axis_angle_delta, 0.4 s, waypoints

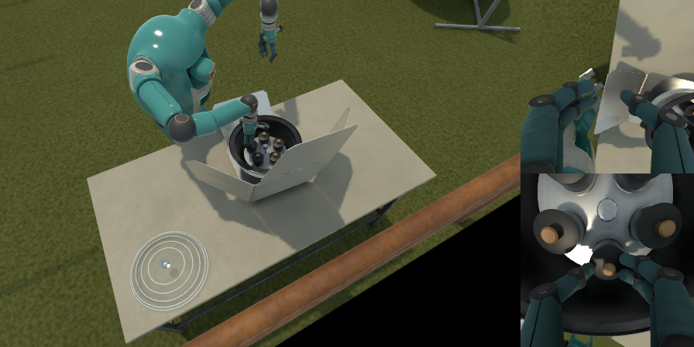R 448 -156 146, 2 -2 -100, 16 -99 2, 32, tips 0 -25 146, 12 24 147, -12 23 147. L 380 216 323, 0 1 -100, 82 -57 0, 33, tips 0 26 145, 12 -24 146, -12 -25 147. Base. Camera 793 -887 1185, -20 48 -85, 93 38 0

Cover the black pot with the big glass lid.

right position: 0.0 0.0 0.0; gripper: 5.7; thumb: 0.0 -1.3 0.0; index: 0.0 1.3 0.0; middle: 0.0 1.4 0.0
left position: 0.0 0.0 0.0; gripper: 3.3; thumb: 0.0 0.1 0.0; index: 0.0 0.0 0.0; middle: 0.0 0.1 0.0
base: 0.0 0.0 0.0
